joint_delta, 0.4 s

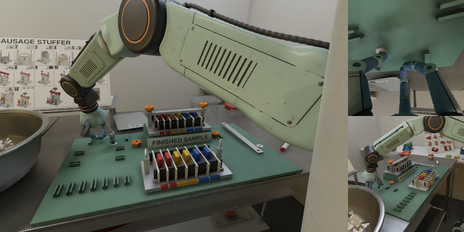R joints -30 54 59 -29 51 6, 636 289 896, 34 -17 -93, 74 65 15, 27, tips 0 -53 146, 5 -2 139, -5 -2 139. Torso joints 275. Base. Camera -62 267 1225, 86 -36 -35, -38 -92 2

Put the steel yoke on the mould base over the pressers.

R496497492503509498509t500490501i487498493m512499493 B500500500
